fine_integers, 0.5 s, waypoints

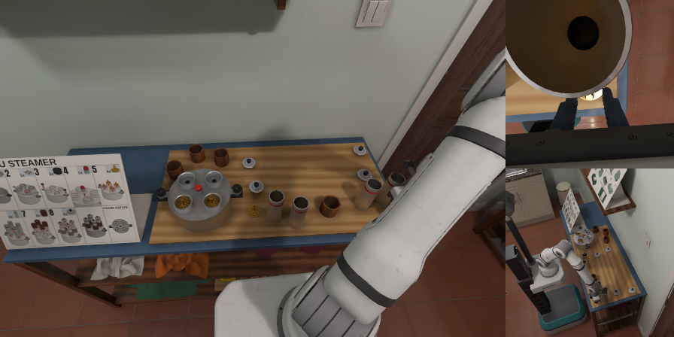R 348 -372 55, 0 0 -100, -5 -100 0, 32. Base. Camera 0 142 753, 64 -6 -77, -10 -100 0
34812,-37161,5458,-31394,748,-8,3244,0,0,0

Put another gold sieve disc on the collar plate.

34819,-37164,4338,-31447,661,-54,3244,16,2,-1
